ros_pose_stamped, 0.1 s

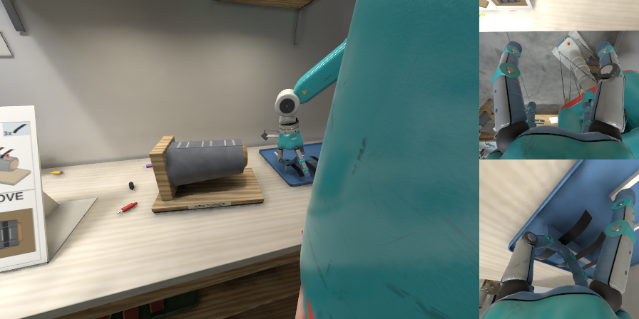R 226 -618 898, -16 -15 -98, -68 -70 22, 0, tips 0 -6 111, 90 0 113, 0 4 111, -90 0 114. L 351 -49 1260, 0 0 -100, 0 -100 0, 126, tips 0 73 123, 73 0 123, 0 -73 123, -73 0 123. Base. Head -59 27. Camera 122 -79 1178, 45 -77 -45, -86 -51 0
right_pose: {position: {x: 0.2255, y: -0.6180, z: 0.8976}, orientation: {x: 0.922, y: -0.371, z: -0.046, w: 0.100}}
right_gripper: {position: 0.0000}
right_thumb: {thumb_x: 0.0000, thumb_y: -0.0055, thumb_z: 0.1113}
right_index: {index_x: 0.0904, index_y: 0.0000, index_z: 0.1133}
right_middle: {middle_x: 0.0000, middle_y: 0.0040, middle_z: 0.1114}
right_ring: {ring_x: -0.0898, ring_y: 0.0000, ring_z: 0.1138}
left_pose: {position: {x: 0.3506, y: -0.0492, z: 1.2600}, orientation: {x: 1.000, y: 0.000, z: -0.001, w: 0.001}}
left_gripper: {position: 0.1261}
left_thumb: {thumb_x: 0.0000, thumb_y: 0.0727, thumb_z: 0.1231}
left_index: {index_x: 0.0728, index_y: 0.0000, index_z: 0.1231}
left_middle: {middle_x: 0.0000, middle_y: -0.0728, middle_z: 0.1231}
left_ring: {ring_x: -0.0728, ring_y: 0.0000, ring_z: 0.1231}
base: {forward: 0.0000, left: 0.0000, turn_left: 0.000}
head: {pan: -1.038, tilt: 0.471}

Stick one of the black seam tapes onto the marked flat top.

right_pose: {position: {x: 0.2256, y: -0.6181, z: 0.8975}, orientation: {x: 0.922, y: -0.371, z: -0.046, w: 0.100}}
right_thumb: {thumb_x: 0.0000, thumb_y: -0.0031, thumb_z: 0.1096}
right_index: {index_x: 0.0866, index_y: 0.0000, index_z: 0.1154}
right_middle: {middle_x: 0.0000, middle_y: -0.0002, middle_z: 0.1089}
right_ring: {ring_x: -0.0872, ring_y: 0.0000, ring_z: 0.1159}
base: {forward: -0.0003, left: 0.0000, turn_left: 0.000}
